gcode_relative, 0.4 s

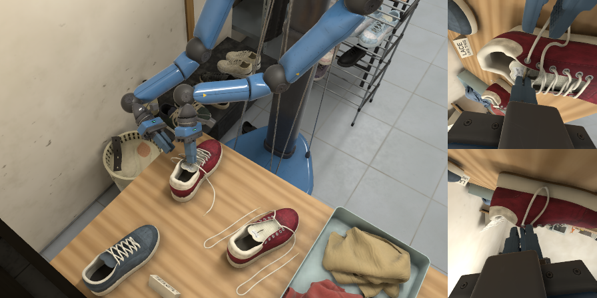R 571 -175 911, 23 93 -30, -88 6 -48, 13. L 572 -72 926, 45 41 -79, -88 5 -48, 2. Base. Camera 1162 424 2039, -50 -31 -81, -55 84 2

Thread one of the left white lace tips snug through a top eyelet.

T1 G91 G1 X-15.9 Y-15.5 Z8.1 A-15.9 B0.7 C8.1 S13.3
T2 G91 G1 X-15.9 Y52.4 Z23.5 A-0.3 B0.4 C1.5 S0.0
